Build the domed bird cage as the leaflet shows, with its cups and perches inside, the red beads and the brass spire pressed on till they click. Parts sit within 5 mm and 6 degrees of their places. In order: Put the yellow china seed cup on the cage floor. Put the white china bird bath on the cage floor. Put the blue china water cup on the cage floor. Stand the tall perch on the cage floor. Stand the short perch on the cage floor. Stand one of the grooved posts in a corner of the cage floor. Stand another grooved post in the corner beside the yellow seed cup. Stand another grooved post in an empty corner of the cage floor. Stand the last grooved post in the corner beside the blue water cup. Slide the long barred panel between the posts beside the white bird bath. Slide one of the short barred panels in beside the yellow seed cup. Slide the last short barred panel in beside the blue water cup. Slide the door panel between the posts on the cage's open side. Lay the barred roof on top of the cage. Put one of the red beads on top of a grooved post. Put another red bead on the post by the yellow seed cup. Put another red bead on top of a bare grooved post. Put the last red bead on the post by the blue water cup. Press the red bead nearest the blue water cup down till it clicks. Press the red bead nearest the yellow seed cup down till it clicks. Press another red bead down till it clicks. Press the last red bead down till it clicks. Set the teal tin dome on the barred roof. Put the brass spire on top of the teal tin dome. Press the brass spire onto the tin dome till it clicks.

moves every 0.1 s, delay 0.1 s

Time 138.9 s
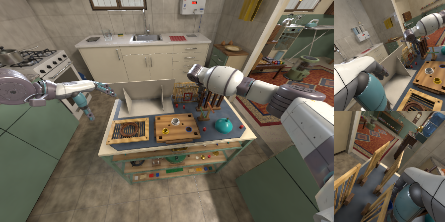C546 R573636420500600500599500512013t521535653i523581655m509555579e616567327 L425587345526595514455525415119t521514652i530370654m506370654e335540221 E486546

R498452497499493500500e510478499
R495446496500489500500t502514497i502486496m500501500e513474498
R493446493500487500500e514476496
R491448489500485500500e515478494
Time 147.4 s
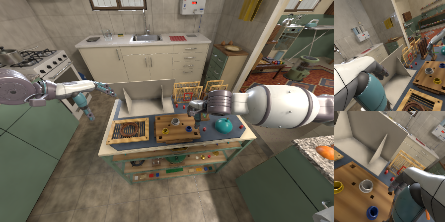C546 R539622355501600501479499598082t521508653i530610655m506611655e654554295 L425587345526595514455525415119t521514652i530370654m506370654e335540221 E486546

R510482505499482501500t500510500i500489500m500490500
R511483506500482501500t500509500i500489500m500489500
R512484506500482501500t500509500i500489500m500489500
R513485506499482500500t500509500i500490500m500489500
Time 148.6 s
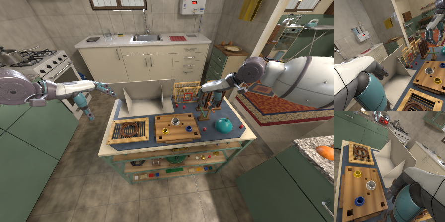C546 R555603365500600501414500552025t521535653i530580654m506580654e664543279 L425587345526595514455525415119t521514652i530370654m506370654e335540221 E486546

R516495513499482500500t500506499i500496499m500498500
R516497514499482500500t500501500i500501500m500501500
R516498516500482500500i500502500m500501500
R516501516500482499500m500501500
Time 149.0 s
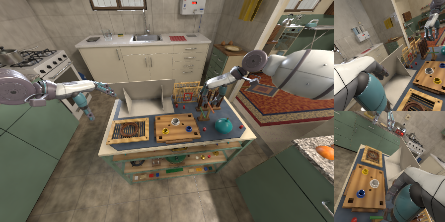C546 R562601371499600500404499527021t522538653i530579654m506580654e663543282 L425587345526595514455525415119t521514652i530370654m506370654e335540221 E486546

R517504516500482499500
R516507516500482500500
R514514514500482500500
R511520512500484499500
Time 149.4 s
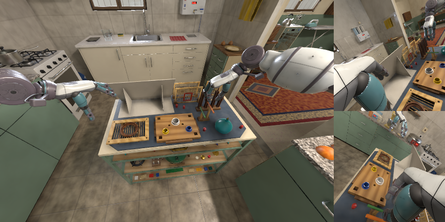C546 R569603377499600501400499500024t521536653i530580654m506581654e659545288 L425587345526596514455525415119t521514652i530370654m506370654e335540221 E486546

R507523508499490499500
R503520503
R501512500500500499500e500499500
hold
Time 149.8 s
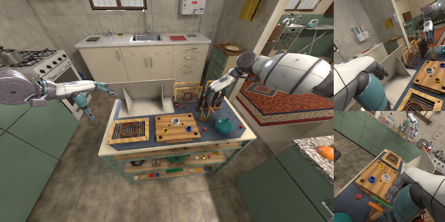C546 R572612380500600499401499487024t521536653i530580654m506581654e655548293 L425587345526596514455525415119t521514652i530370654m506370654e335540220 E486546

hold
hold
R500511500
R500521500501499500500
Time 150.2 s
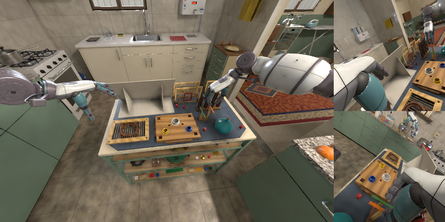C546 R572612380500600500401500488024t521536653i530580654m506581654e656547293 L425587345526595514455525415119t521514652i530370654m506370654e335540221 E486546

R500525500
R500520500
R500512500
hold
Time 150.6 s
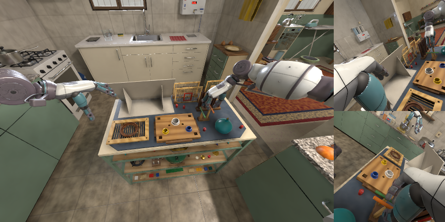C546 R572622380500600501401500487024t521536653i530580654m506581654e655550294 L425587345526596514455525415119t521514652i530370654m506370654e335540221 E486546

hold
hold
Rt500502500i500499500m500498500
Rt500505500i500496500m500495500
Rt500505500i500496500m500495500
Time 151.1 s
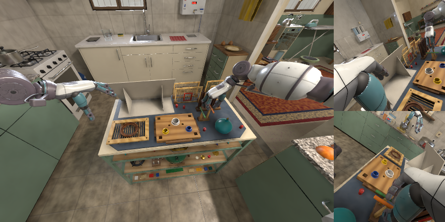C546 R572622380500600501401500487023t521536653i530580654m506580654e655550294 L425587345526595514455525415119t521514652i530370654m506370654e335540221 E486546

Rt500505500i500495500m500495500
Rt500504500i500495500m500495500
Rt500504500i500495500m500495500
Rt500504500i500495500m500495500
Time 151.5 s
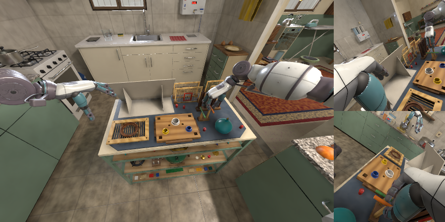C546 R572622380500600501401500487011t522542653i530574655m506573655e655550294 L425587345526595514455525415119t521514652i530370654m506370654e335540221 E486546

Rt500499500i500495500m500495500
Rt500503499i500498499m500499499
Rt501510497i500496498m500499498
Rt501516495i500494497m500498498
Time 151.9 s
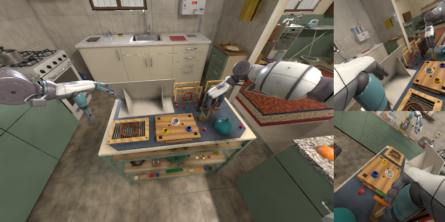C546 R572622380500600501401500487007t522542654i530570655m506569655e655550294 L425587345526595514455525415119t521514652i530370654m506370654e335540221 E486546

Ri499493497m500496498
R500499500i499492497
R500492500
R500485500m501495498
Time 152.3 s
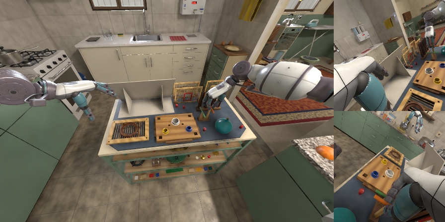C546 R572622380500600501401500487005t521545653i529571654m505570654e655550294 L425587345526595514455525415119t521514652i530370654m506370654e335540221 E486546

R500482500
R500485500
R500491500
R500497500
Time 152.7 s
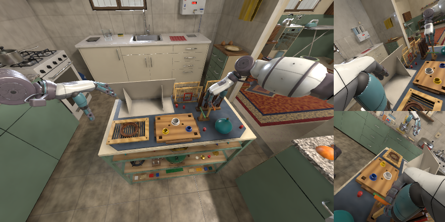C546 R572615380500600501401500487005t521545653i529571654m506570654e655549293 L425587345526595514455525415119t521514652i530370654m506370654e335540221 E486546

hold
hold
R499490500
R498479500e501491500
R494467499
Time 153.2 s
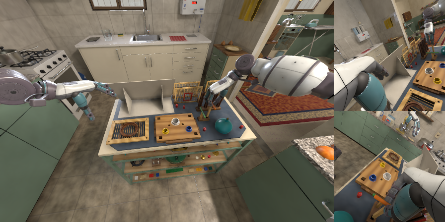C546 R572613380500600501401500487005t521545653i529571654m506570654e655548293 L425587345526596514455525415119t521514652i530370654m506370654e335540221 E486546

R487461497
R476465495
R466475493500499499500
R458487490
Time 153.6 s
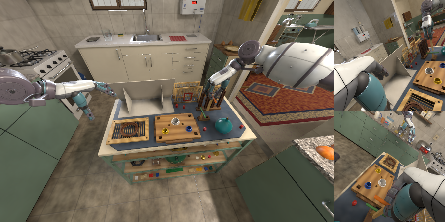C546 R566598379500600501401500487005t521545653i529571654m506570654e655544295 L425586345526595514455525415119t521514652i530370654m506370654e335540221 E486546

R455497486499499500500e489499515
R455506482
R457511480500499500500
R458518480
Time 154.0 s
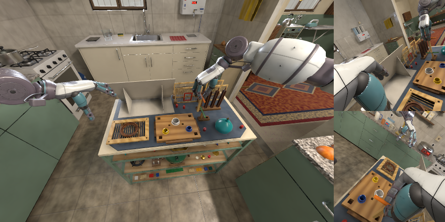C546 R548596373501600501401501485005t521545653i529571654m506570654e650544301 L425587345526595514455525415119t521514652i530370654m506370654e335540221 E486546

R460521483e488507513
R466526486500499501500e489507512
R475527490
R487526494
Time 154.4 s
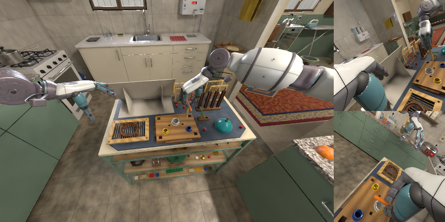C546 R530605366501600501401502484005t521545653i529571654m506570654e645548307 L425587345526595514455525415119t521514652i530370654m506370654e335540221 E486546

R496519498
R500512499
hold
hold
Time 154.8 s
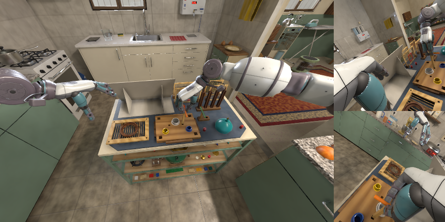C546 R527613364501600501401501484005t521545653i529571654m506570654e643551308 L425587345526596514455525415119t521514652i530370654m506370654e335540221 E486546

hold
R500503500
R501507499
R501509499
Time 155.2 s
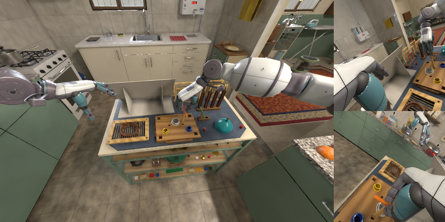C546 R527614364501600501401501484005t521545653i529571654m506570654e643551308 L425587345526595514455525415119t521514652i530370654m506370654e335540221 E486546

R500508500501500500500
hold
hold
R500500500
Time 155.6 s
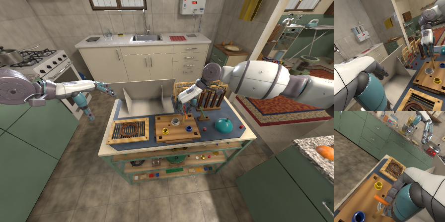C546 R527617364501600501401501484005t521545653i529571654m506570654e643552308 L425587345526595514455525415119t521514652i530370654m506370654e335540221 E486546

hold
hold
hold
R500507500
R500513500
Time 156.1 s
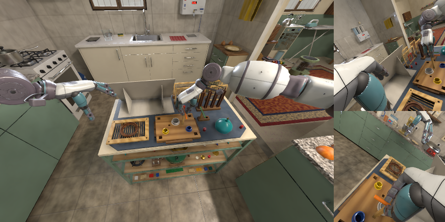C546 R527617364501600502401501484005t521545653i529571654m506570654e643552308 L425587345526595514455525415119t521514652i530370654m506370654e335540221 E486546

R500511500
hold
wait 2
Rt501507498i500496499m500498499
Rt500501500i500499500m500499500
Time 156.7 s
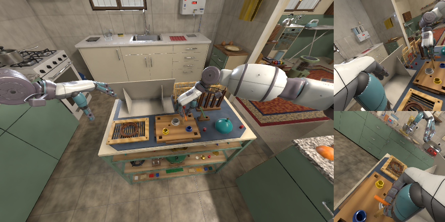C546 R527621364501600502401501484005t521545653i529571654m506570654e643554308 L425587345526595514455525415119t521514652i530370654m506370654e335540221 E486546

Rt500499500i500501500m500501500
hold
Rt500499500i500501500m500501500
Ri500501500m500502500
Rt500495500i500505500m500505500
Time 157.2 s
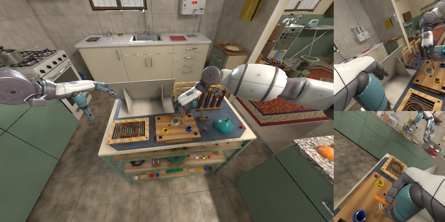C546 R527621364501600502401501484008t521543653i529573654m506572654e643554308 L425587345526595514455525415119t521514652i530370654m506370654e335540221 E486546

Rt500493500i500506500m500507500
Rt500495500
hold
hold
